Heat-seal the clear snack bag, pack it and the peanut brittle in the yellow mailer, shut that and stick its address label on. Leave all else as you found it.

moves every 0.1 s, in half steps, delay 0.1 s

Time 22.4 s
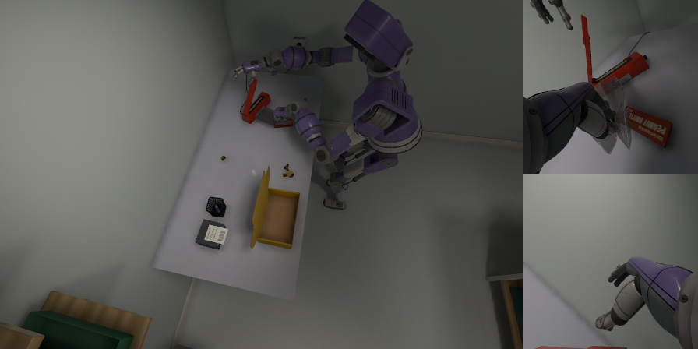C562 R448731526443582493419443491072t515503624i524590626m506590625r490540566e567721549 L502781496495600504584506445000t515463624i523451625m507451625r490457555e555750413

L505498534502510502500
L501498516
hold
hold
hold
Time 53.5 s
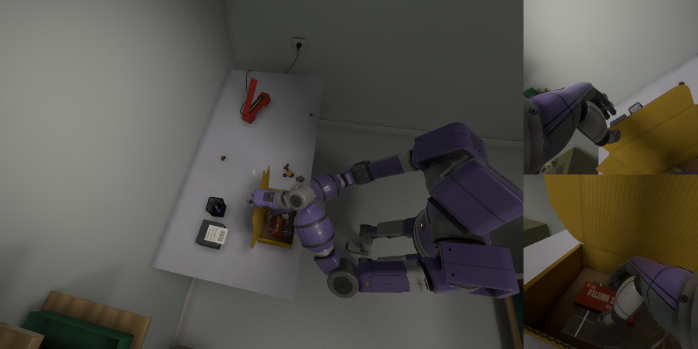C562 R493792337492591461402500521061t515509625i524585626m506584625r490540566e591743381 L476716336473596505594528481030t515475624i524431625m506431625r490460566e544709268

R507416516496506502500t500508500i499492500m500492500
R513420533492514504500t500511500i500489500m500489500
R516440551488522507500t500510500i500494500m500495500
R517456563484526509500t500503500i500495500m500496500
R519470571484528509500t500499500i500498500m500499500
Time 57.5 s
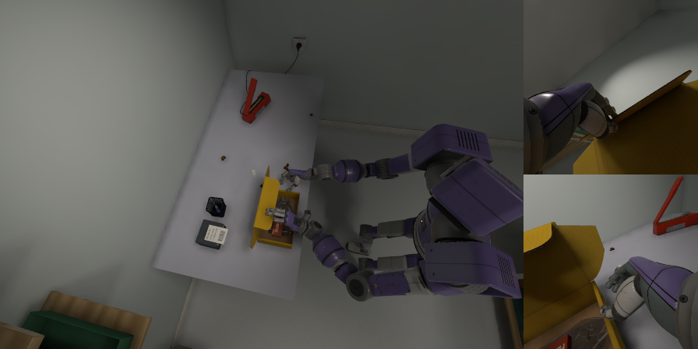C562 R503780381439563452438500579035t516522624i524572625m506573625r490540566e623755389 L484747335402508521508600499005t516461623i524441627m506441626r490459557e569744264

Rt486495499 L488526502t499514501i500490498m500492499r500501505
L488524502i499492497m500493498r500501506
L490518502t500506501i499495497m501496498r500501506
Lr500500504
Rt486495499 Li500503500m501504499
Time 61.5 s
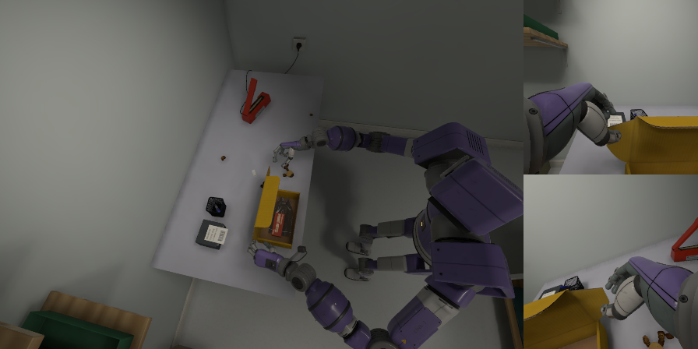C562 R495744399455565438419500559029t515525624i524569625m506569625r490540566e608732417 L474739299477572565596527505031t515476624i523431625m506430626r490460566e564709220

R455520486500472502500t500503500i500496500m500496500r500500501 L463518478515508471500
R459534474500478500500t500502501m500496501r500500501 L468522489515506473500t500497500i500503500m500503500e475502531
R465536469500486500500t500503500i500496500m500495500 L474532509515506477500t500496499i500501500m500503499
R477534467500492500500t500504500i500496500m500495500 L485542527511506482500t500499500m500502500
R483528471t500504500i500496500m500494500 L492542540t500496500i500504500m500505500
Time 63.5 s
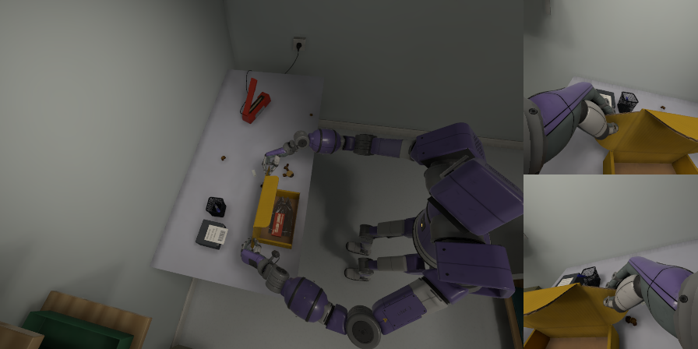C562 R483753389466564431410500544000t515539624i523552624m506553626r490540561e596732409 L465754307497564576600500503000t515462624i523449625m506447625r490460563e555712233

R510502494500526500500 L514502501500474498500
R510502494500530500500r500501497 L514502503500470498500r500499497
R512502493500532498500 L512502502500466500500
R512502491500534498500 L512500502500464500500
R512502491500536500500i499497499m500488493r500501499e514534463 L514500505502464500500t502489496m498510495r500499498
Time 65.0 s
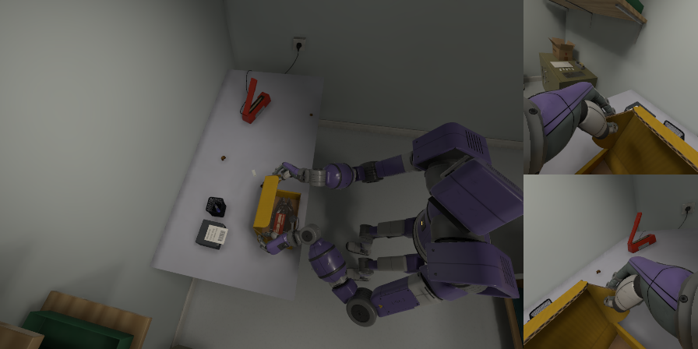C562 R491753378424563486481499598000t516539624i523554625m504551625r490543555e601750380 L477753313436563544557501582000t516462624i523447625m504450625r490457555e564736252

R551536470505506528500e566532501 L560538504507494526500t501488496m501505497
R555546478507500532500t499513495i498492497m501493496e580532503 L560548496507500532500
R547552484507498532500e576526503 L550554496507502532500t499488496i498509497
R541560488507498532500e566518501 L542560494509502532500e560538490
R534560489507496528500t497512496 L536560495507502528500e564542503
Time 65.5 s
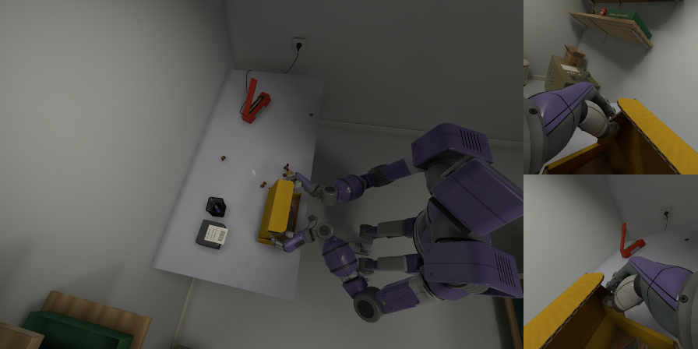C562 R504762374409540494489490599000t518539624i523555625m506551625r490543555e620757381 L491762312419540543551511586000t518462624i524446625m507449625r490457555e578746248

R526552491505496522500 L530550497505502522500e558536510
R514536495501498514500t498507498i499496499m499495498 L518534501502502512500e540524512
Rt500501500i500499500m500499500 L506518502500502504500
Rt501499500i500501500m500501500 L502510504
Rt500498500i500501500m500502500
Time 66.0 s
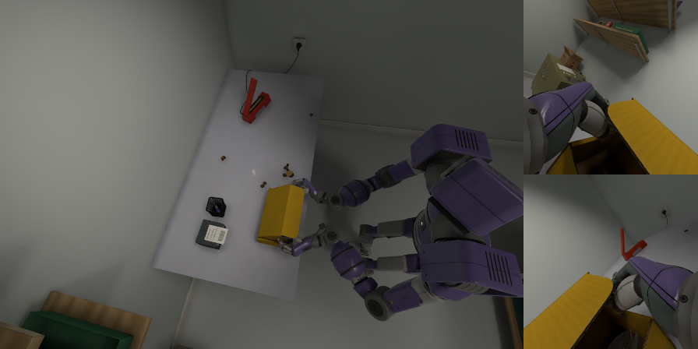C562 R509769373403525494490485598001t517538625i523555626m506552626r490543555e625758381 L496769311414525545549515586000t517462624i524446625m507450625r490457555e586751249

Rt500498499i500502499m500502499
R498504498t500497499i500502499m500502499
Rt499492500i500507499m500511499r500499503
Rt498494501i500508500m500512500r500497506
Rt498496501i500507500m500511500r500498508 Lt498488496m499505498
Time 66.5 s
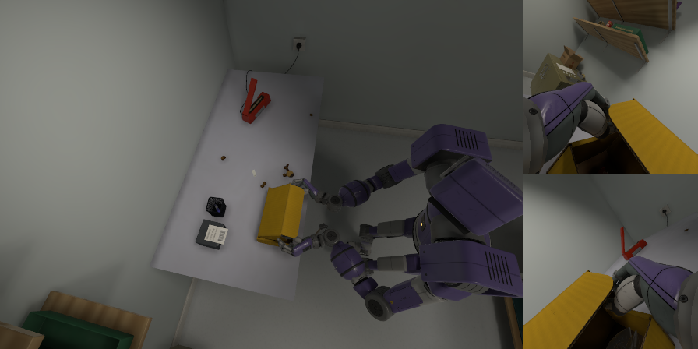C562 R509770372404526494490485598015t517532624i524563625m506561625r490542557e625758381 L496769311414525545549515586000t517462624i524447625m507450625r490457555e586751249

Rm500503500
R506498500i500499500m500498500r500500504
R522494503i500497501
R542488506r500500502
R560484510i500498500
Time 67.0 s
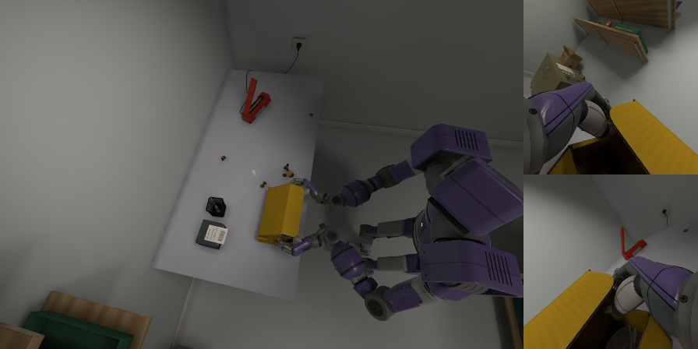C562 R512769373404526494490485598021t515530625i524566626m506565625r490540565e629758382 L496769312414525545550515585000t517463624i524447625m506450625r490457555e586751249

R556486510
R532494505
hold
R498500500
hold
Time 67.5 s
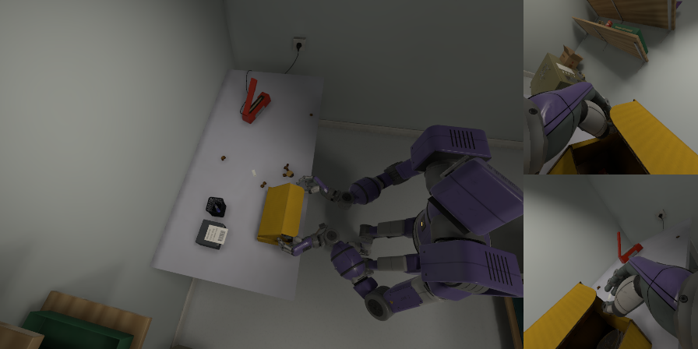C562 R521767374404526494490485598020t515530625i523564625m506565625r490541566e636758384 L496769312414525545550515585000t517463624i524447625m506450625r490457555e586751249

R504498510502498498500t500495499i500505500m500504500 Lt498488495m500503498
R515494531508492496500t500489499i500510500m500510500
R521488535512486493500t500485500i500515500m500515500e527480561
R517482517519482487500t500484500i500515500m500515500e519476561
R510480492523478485500e510478550
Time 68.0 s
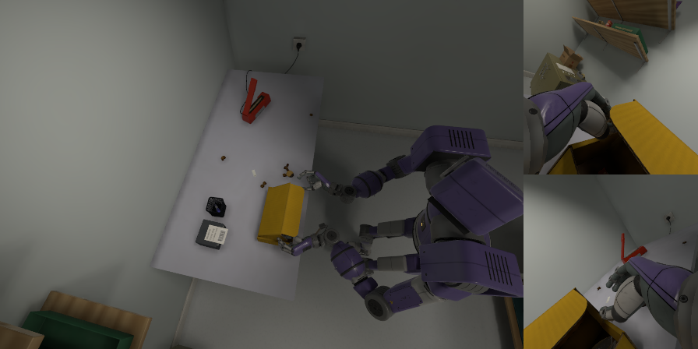C562 R524764379406533488480477595050t515515624i524580625m506580625r490541566e640755395 L496769312414525545550515585000t517463624i524447625m506450624r490457555e586751250

R507478482523476485500
R507478480523476485500
R507478478523476485500
R505478478523474483500
R505478478523474483500
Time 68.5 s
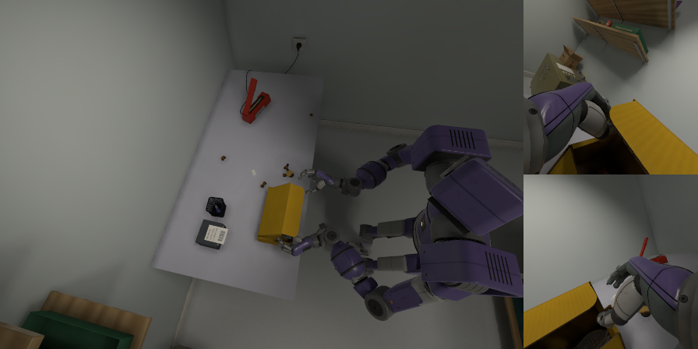C562 R526760374415548478458464583060t515509624i524584625m506584625r490541566e640750404 L496769312415525545550515585000t517463624i524447625m506450624r490457555e586751250

R505478478523476485500 Lt497488495i498508496m500502499
R503478476523476485500
R501478474523474483500e466466541
R497480474523474483500e462466536
R495482472523476485500e459472526
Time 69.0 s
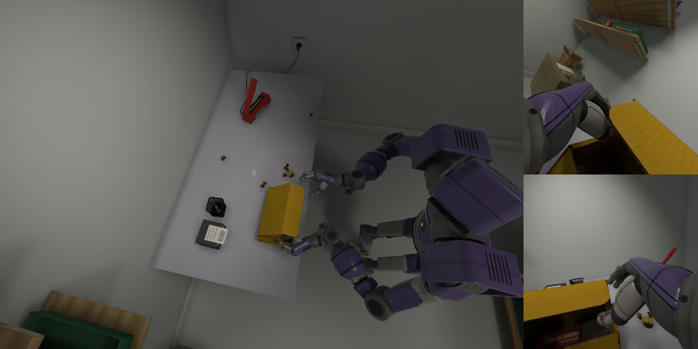C562 R528754366432567471432456559060t515509624i524584625m506584625r490541566e633741416 L496769312415526545550515585000t516463624i523447625m507450624r490457555e586751250

R493482470523476485500
R489482466525476483500
R486482463523476483500
R482484459523474485500
R478484457523474485500
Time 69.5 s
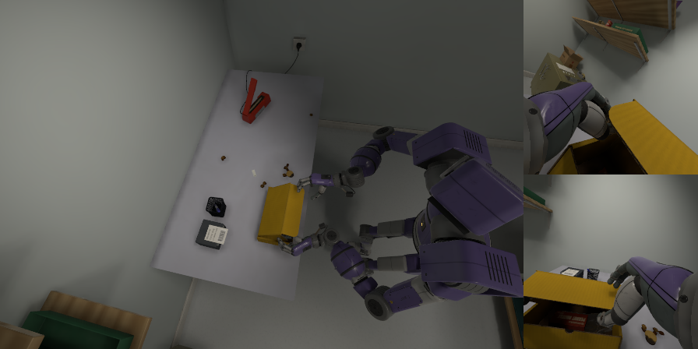C562 R525750357448582474416457532060t515509624i524584625m506584625r490541566e619735419 L496769312415526545550515585000t516463624i523447625m507450624r490457555e586751250

R472486455523476483500
R468488451523476483500e419476481
R462488446523476485500
R458488442523474485500
R456490440523474483500
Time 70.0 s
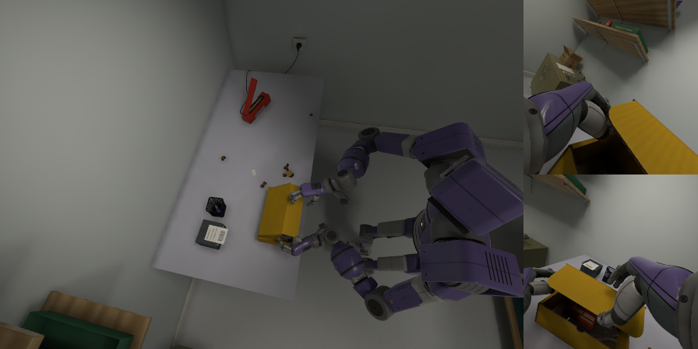C562 R518747345465592483406465506060t515509624i524584625m506584625r490541566e602731414 L496769312415526545550515585000t516463624i523447625m507450624r490457555e586751250

R456492442523476483500
R456498446521478487500
R458508456516482489500 Lt497488496m499502500
R465520471512488493500e463482468
R476528489
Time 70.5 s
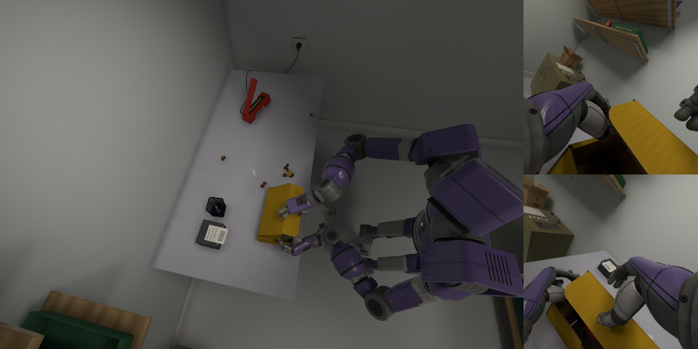C562 R507749331480598496404480480060t515509624i524584625m506584625r490541566e580723400 L496769312415526545550515585000t516463624i523447625m506450625r490457555e586751250

R486524501500498500500
R494512502
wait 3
Lt498493498i499505499m500501500
Lt500499500i500501500m500501500
Lt500501500i500499500m500499500
Lt500501500i500498500m500498500
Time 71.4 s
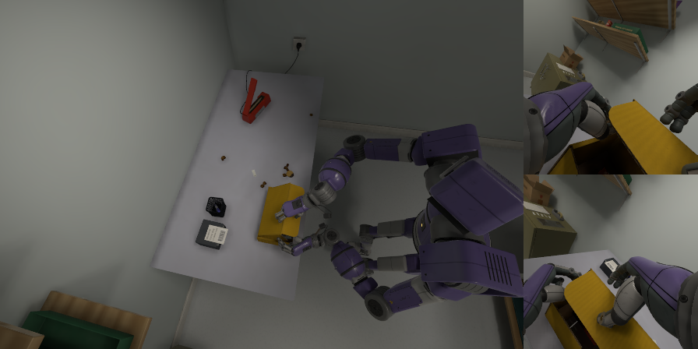C562 R505752331480598496404480480060t515509624i524584625m506584625r490541566e580723399 L496770312415526545550515585001t516464624i524447625m506450625r490457555e586751249

Lt499502500i500498500m500497500
Lt499502500i500498500m500497500
Lt499507500i500492500m500489500r500502503
R500502500 Lt499505500m500489500r500501505
Li500494500r500501505
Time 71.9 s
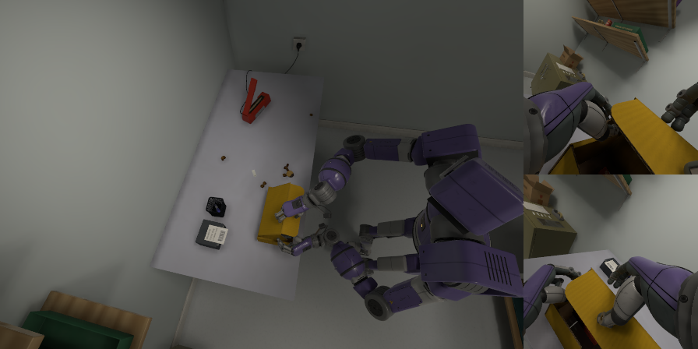C562 R505752331480598496404480480060t515509624i524584625m506584625r490541566e580723399 L496770312415526545550515585010t516468624i524442625m506444625r490457556e586751250

Lr500501506
Rt499500500 Lr500501505
Li500499500r500501504
Rt499500501 L506498496
L520494491
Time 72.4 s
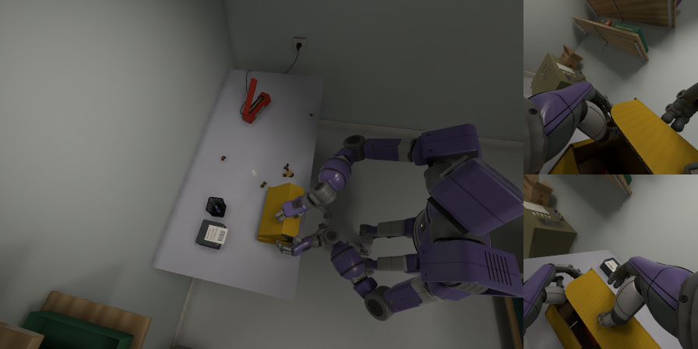C562 R505752331480598496404480480060t515509624i524584625m506584625r490541566e580723399 L496770312415526545550515585020t515471624i524436625m506436625r490459565e586751250

L539488482r500500501
L553484470
L544486460500502498500t500505500i500495500m500495500
L512494448498508494500t500508500i500492500m500492500
Rt500500499 L482502453494514490500
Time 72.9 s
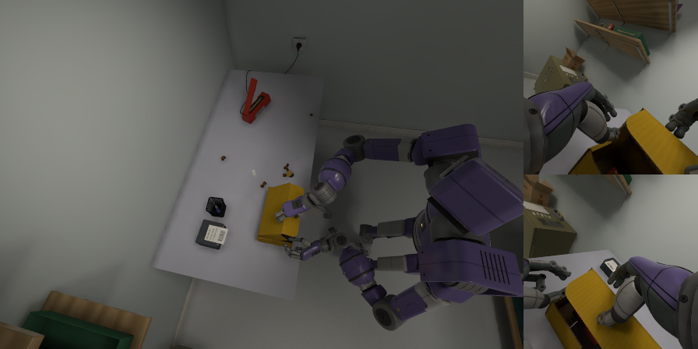C562 R505752331480598496404480480059t515510625i524584625m506584625r490541566e580723399 L506767304416528546551515585026t515474624i524433625m506433625r490460566e593749237

L467508477491522484500e492472458
L462508498489526480500t500501500e479472469
L462508506489528478500e465466475
L462510508489528478500e459462476
L462510508487528477500e455460480
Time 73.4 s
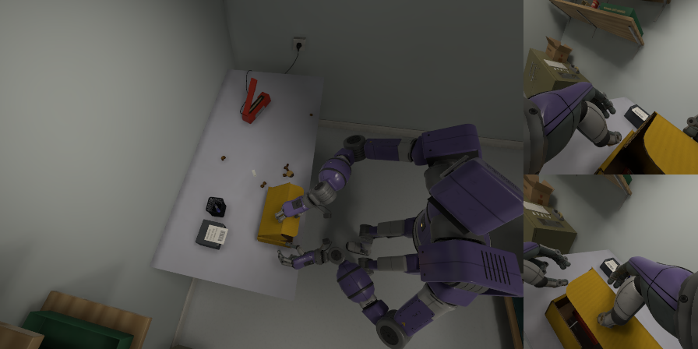C562 R505752331480598496404480480059t515510624i524584625m506584625r490541566e581723399 L497770301434545560570511570036t515479624i524428625m506428625r490460566e586741228

Rt501499500 L464512511487528477500e453460484
L464510511489528478500e450456490
L467514513491524480500
L475524513493518486500
R502504502500500502500 L487534515494512490500
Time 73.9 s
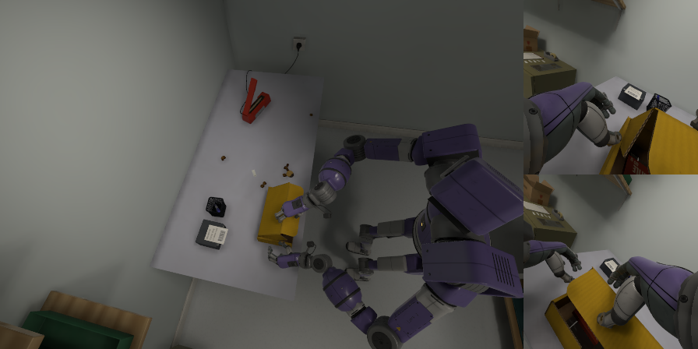C562 R505752331480598496404480480060t515509624i524584625m506584625r490541566e581723399 L489773304457561567585503552036t515479624i524428625m506428625r490460566e576732227

R504508504498500510500 L498534512
R508514506497500518500 L502532506
R510520506495502524500 L502528504500500500500
R508526506493502528500 L502524502
R502532506493500528500t499500501 L500520502t495501500
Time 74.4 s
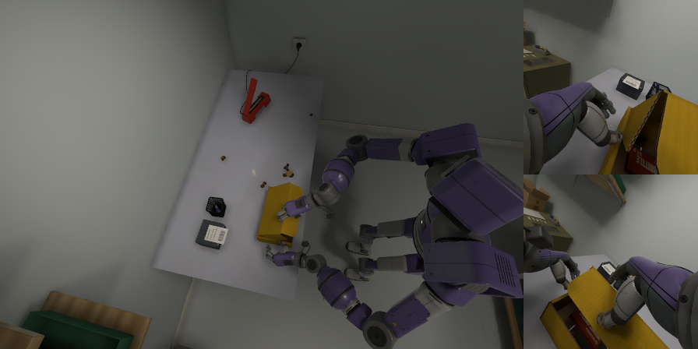C562 R506755331466594493408466481061t515509624i524585625m506584625r490541566e588730402 L488781306464564568588500547035t521478624i524428625m506428625r490460566e575734230

R494534506497498520500 Lt491501500
R488534505498500512500 Lt489501500
R486532505i500498500 Lt487502500
R486528503500500498500t500502500m500498500 Lt486502500
R488520504t500506499i500496500m500497500r500500498 Lt484502500
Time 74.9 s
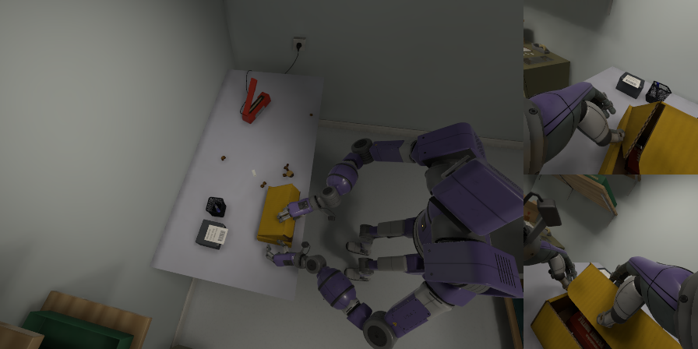C562 R504762332455589490413454482061t515509625i524585625m506584625r490541566e593735401 L488781306464563569589499546035t522478624i524428625m506428625r490460566e575734230

Rm500497500r500500497 Lt484502500
R494508502t500507500i500496500m500497500r500500497 Lt483502500
Rt500508500i500495500m500497500r500500497 Lt482502499
Rm500497500r500500497 Lt481503499
Rt499505500m500499500 Lt480503499
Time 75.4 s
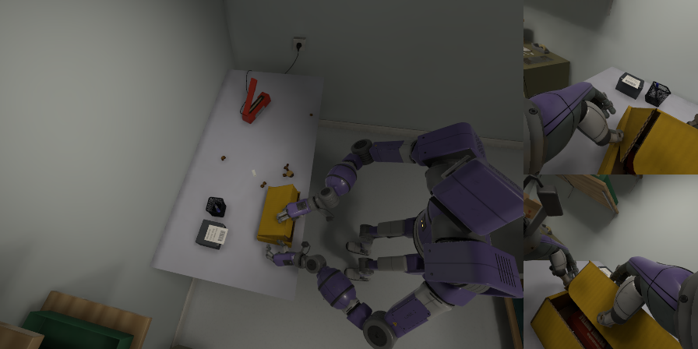C562 R503764333456589491413455482056t516511625i524584625m506580625r490541561e593735401 L488781307464563569589499547035t520477624i524428625m506428625r490460566e575734230

Rt499503500i500496500r500501498 Lt480503499
R496508502t499502500i500497500r500501500 Lt479503498
R496518506500502500500t499502500m500501500r500500501 Lt479503498
R498528508500502504500t499501500i500498500 Lt479503498
R504536506500502510500t500501500i500499500m500500501r500499500e522520499 Lt478504498
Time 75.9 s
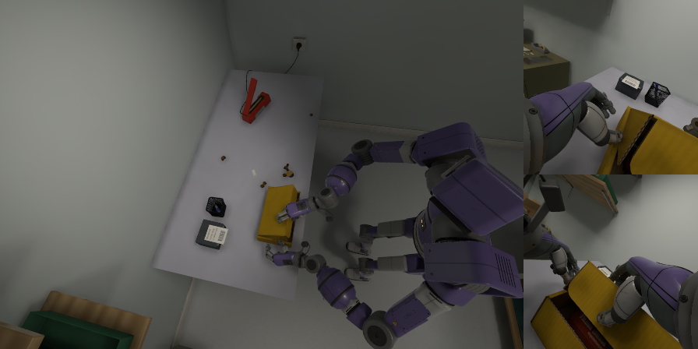C562 R503766333454588490413453482056t516510625i524583625m506580625r490541560e595737401 L488780307464563569588499547035t518477624i524428625m506428625r490460566e574734230

R508540506497500516500t499500500i500501500m500501500r500501500
R512538504497500516500t499500500i500502500r500501500 Lt478504497
R516532503497500514500t498499500i500503500m500502500r500500501 Lt477504497
R522522501500500504500t498498500i500503500m500503500
R526514499500500494500t498496500i500504500m500506500r500499502 Lt477504497
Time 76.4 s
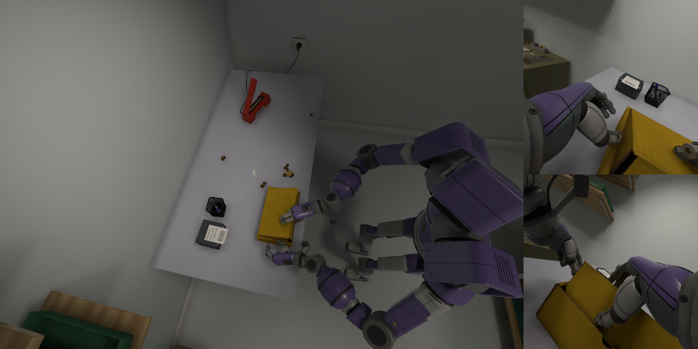C562 R507773333445582489419443483061t517508625i524586625m506582625r490542559e602743400 L488780307464563569588499547035t517478624i524428625m506428625r490460566e574734230

R528512493500500490500t499497499i500503500m500505499r500499504 Lt477505497
R528518491502500492500t499499500m500503500r500499505 L502522496t478509497i500496500m500496500
R524530493i500495501m500499500 L502510498t478511497i500495500m500495500
R516534497500498496500m500498500r500500502 L500494496t479512497
R510534496i499494501m500497500r500500501 L495480478496502500500t482510497e493476478
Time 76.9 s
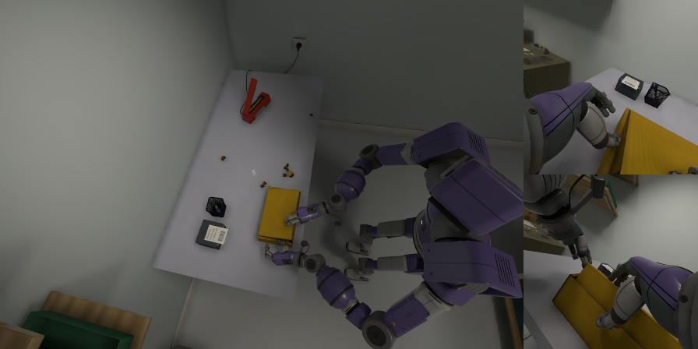C562 R514778332449585490416448483071t515505625i524591625m506590625r490540565e607745400 L488778307464563569588499547047t508485623i524423625m506423625r490460566e574733230

R508532498r500500501 L490470460t488506498e495464466
R506528498i499496500m500498500 L490466460t504499501e499468468
R504526500i500496500m500498500 L495474470t516495503e501476476
R504526500 L497488484t516494503
R502522500m501497500 Lt511495501
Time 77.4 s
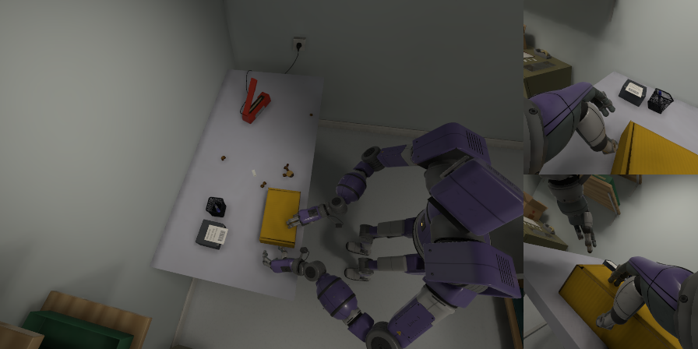C562 R516784331450586490416448483069t515505625i523589625m506590625r490540566e609747398 L486772299465564568589500546050t508488624i524423625m506423625r490460566e573727223

R502522500
R502524500
R502524500m500495501
hold
Rm500493501
